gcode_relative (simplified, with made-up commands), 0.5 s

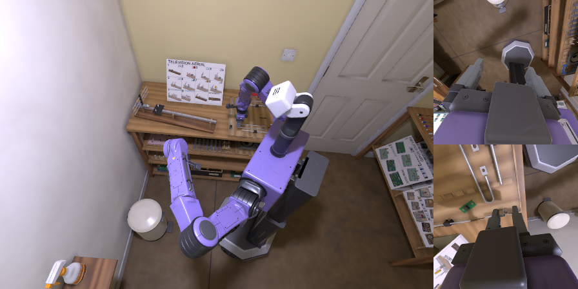R 362 -339 98, 1 0 -100, -43 91 -1, 29. L 379 252 322, 0 0 -100, 0 -100 0, 94. Base. Camera 53 570 1233, 25 -50 -83, -85 -52 6

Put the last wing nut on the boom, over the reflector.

T1 G91 G1 X-0.7 Y0.4 Z2.1 A0.0 B0.0 C0.0 S0.0
